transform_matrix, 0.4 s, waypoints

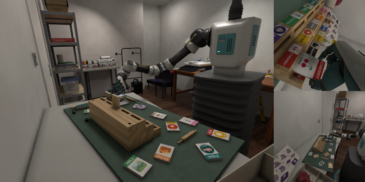R 598 -388 138, 93 0 -38, -1 100 -2, 34, tips 15 12 124, 15 78 126, 6 45 62, -10 43 56, -22 42 51. Base. Camera 963 324 387, -59 -75 -29, -78 63 -4
matrix: -0.376 -0.009 0.927 0.598 -0.025 1.000 0.000 -0.388 -0.926 -0.023 -0.376 0.138; gripper: 0.034; thumb: 0.015 0.012 0.124; index: 0.015 0.078 0.126; middle: 0.006 0.045 0.062; ring: -0.010 0.043 0.056; little: -0.022 0.042 0.051
base: 0.000 0.000 0.000

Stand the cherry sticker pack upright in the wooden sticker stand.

matrix: -0.375 -0.010 0.927 0.590 -0.028 1.000 0.000 -0.387 -0.927 -0.026 -0.375 0.128; gripper: 0.019; thumb: 0.016 0.027 0.122; index: 0.016 0.063 0.123; middle: 0.006 0.044 0.063; ring: -0.011 0.043 0.056; little: -0.022 0.042 0.050
